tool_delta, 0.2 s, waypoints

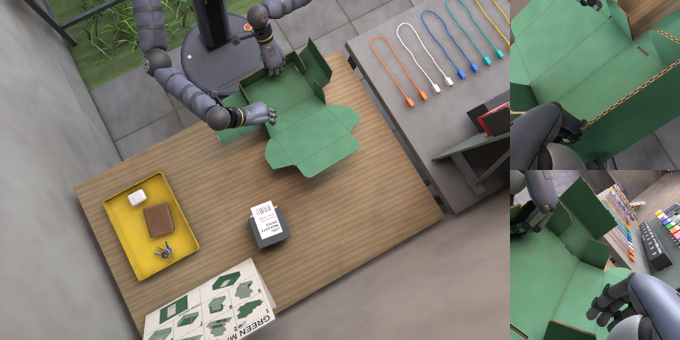R 21 1075 349, 28 96 -6, 84 -21 50, 27, tips 15 27 124, 21 68 125, 4 69 125, -12 67 122, -28 69 110. L 49 1154 571, 1 100 -1, -54 1 84, 0, tips 17 -45 121, 21 -57 125, 5 -59 125, -12 -61 123, -27 -60 109. Base. Camera 1174, 0 99 15, 100 0 0

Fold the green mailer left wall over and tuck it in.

R503496515500500500496t500501500i500498500m500498500r500498500l500499500 L500500500500500500500t503480489i499516494m500507497r500503499l499501500 B500500500
